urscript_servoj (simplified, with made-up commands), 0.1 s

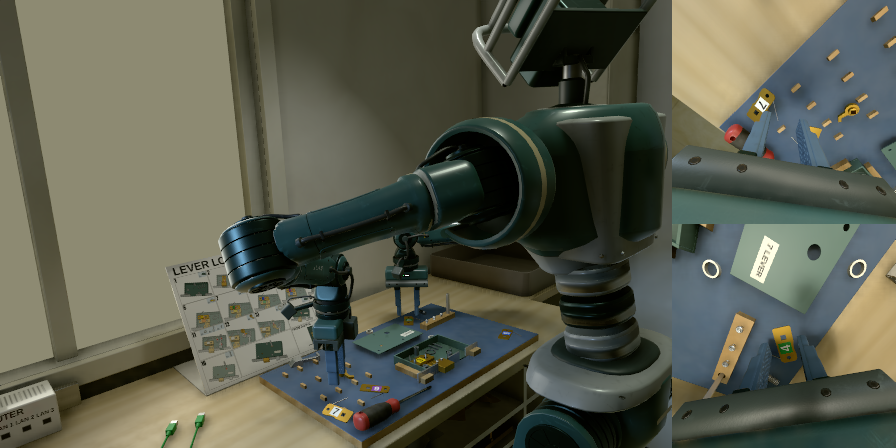R joints 54 21 -67 71 -124 86 92, 521 -131 54, 0 0 -100, 75 66 0, 35. L joints 68 63 -98 119 -113 71 95, 351 261 85, 0 -1 -100, 57 -82 1, 35. Torso joints 486. Base. Camera -350 806 550, 76 -62 -19, -64 -77 -7
right: servoj([0.9426, 0.3748, -1.1698, 1.2358, -2.1637, 1.5006, 1.6128])
right: rq_move(173)
left: servoj([1.1783, 1.1025, -1.7083, 2.0726, -1.9784, 1.2344, 1.6541])
left: rq_move(175)
set_torso([0.486])
set_base([0.000, 0.000, 0.0000])

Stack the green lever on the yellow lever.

right: servoj([0.9240, 0.3610, -1.1806, 1.1986, -2.1764, 1.4639, 1.5998])
left: servoj([1.1787, 1.1020, -1.7087, 2.0728, -1.9786, 1.2346, 1.6531])
